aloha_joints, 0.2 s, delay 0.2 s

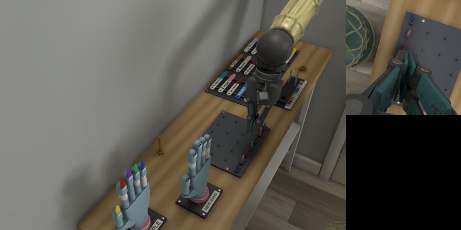R joints 112 20 77 125 -75 -61 -3, 479 146 92, -5 23 -97, 97 23 0, 1. Torso joints 500. Camera 107 793 791, 55 -50 -67, -70 -72 -3
[1.949, 0.355, 1.342, 2.176, -1.309, -1.066, -0.056, 0.01, 0.500]

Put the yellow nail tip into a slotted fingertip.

[2.000, 0.224, 1.437, 2.050, -1.195, -1.120, -0.044, 0.00, 0.501]
